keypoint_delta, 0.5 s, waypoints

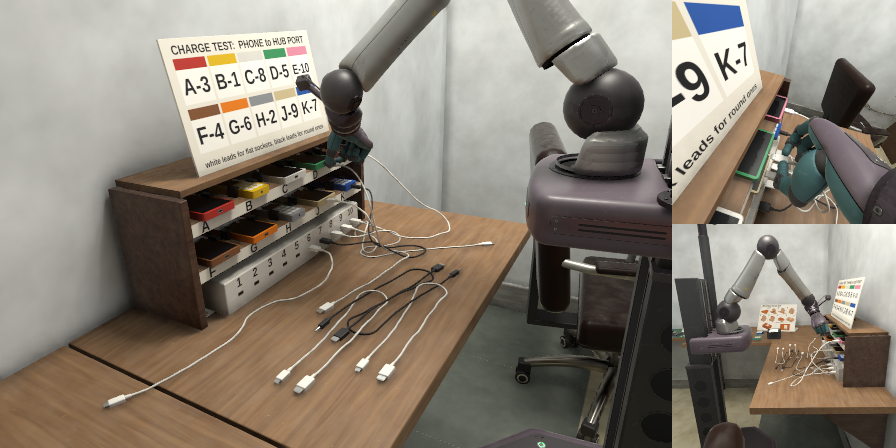R -16 287 1063, -36 90 26, 57 0 82, 2, tips 17 34 106, 19 57 109, 6 45 64, -10 43 57, -22 42 52. Base. Camera 479, -2 37 93, 100 5 0

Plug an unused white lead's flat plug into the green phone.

R498501501502499505496499497t501506497i501494497m500500500r500499500l500500500
